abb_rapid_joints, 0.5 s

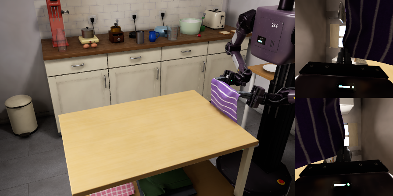R joints -17 39 -65 115 61 24 -80, 364 -84 992, 94 25 25, -26 0 97, 2. L joints -19 43 -62 117 61 25 -76, 365 109 991, 94 -24 25, 26 0 -97, 2. Torso joints 789. Base. Camera 1258 1030 1597, -33 -82 -47, -93 38 0
T_ROB_R: MoveAbsJ [-16.9,38.7,-65.2,115.4,61.0,23.9,-79.7], vmax, fine, tool0;
T_ROB_R: g_MoveTo 2.0;
T_ROB_L: MoveAbsJ [-19.4,42.9,-61.8,116.5,61.2,24.5,-75.7], vmax, fine, tool0;
T_ROB_L: g_MoveTo 1.8;
Set_torso [788.8];
Set_base [0.0,0.0,0.0];

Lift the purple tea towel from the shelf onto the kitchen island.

T_ROB_R: MoveAbsJ [-16.8,38.7,-65.0,115.2,60.9,23.6,-79.4], vmax, fine, tool0;
T_ROB_R: g_MoveTo 5.0;
T_ROB_L: MoveAbsJ [-19.1,42.7,-61.8,116.4,60.9,24.1,-75.8], vmax, fine, tool0;
T_ROB_L: g_MoveTo 0.0;
Set_base [-0.8,0.8,0.0];
